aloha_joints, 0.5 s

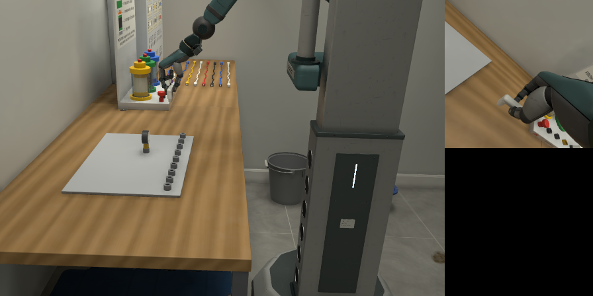R joints -86 41 102 0 0, 90 606 132, 0 0 -100, 7 100 0, 3, tips 16 33 123, 17 58 125, 7 44 63. Torso joints 727. Base. Camera -1436 417 518, 93 0 -37, 1 -100 3
[-1.497, 0.718, 1.783, -0.005, -0.003, 0.03, 0.016, 0.033, 0.123, 0.017, 0.058, 0.125, 0.007, 0.044, 0.063, 0.727, 0.000, 0.000, 0.000]

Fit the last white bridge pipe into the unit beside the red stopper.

[-1.498, 0.718, 1.783, -0.005, -0.002, 0.00, 0.017, 0.049, 0.118, 0.019, 0.042, 0.119, 0.007, 0.044, 0.063, 0.727, 0.150, 0.002, 0.032]
